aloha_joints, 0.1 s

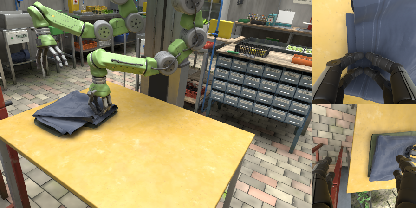R joints 35 -31 93 49 120 165 -26, 396 -349 192, 3 26 -96, -21 95 25, 126, tips 18 -74 147, 18 74 146, -18 74 147, -18 -75 146. L joints -38 -18 53 67 135 126 -82, 382 -35 39, 1 0 -100, 26 -97 0, 3, tips 19 10 146, 18 -9 146, -18 -9 146, -18 8 145. Torso joints 760. Base. Camera 1065 691 593, -76 -47 -45, -56 83 7
[-0.661, -0.318, 0.918, 1.164, 2.363, 2.195, -1.425, 0.02, 0.019, 0.010, 0.146, 0.018, -0.009, 0.146, -0.018, -0.009, 0.146, -0.018, 0.008, 0.145, 0.615, -0.540, 1.627, 0.862, 2.094, 2.880, -0.450, 1.00, 0.018, -0.074, 0.147, 0.018, 0.074, 0.146, -0.018, 0.074, 0.147, -0.018, -0.075, 0.146, 0.760, 0.000, 0.000, 0.000]

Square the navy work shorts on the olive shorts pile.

[-0.663, -0.318, 0.915, 1.164, 2.366, 2.195, -1.423, 0.04, 0.019, 0.012, 0.146, 0.018, -0.009, 0.146, -0.018, -0.010, 0.147, -0.018, 0.009, 0.146, 0.615, -0.539, 1.628, 0.860, 2.094, 2.880, -0.450, 1.00, 0.018, -0.074, 0.147, 0.018, 0.074, 0.146, -0.018, 0.074, 0.146, -0.018, -0.074, 0.146, 0.760, 0.000, 0.000, 0.000]
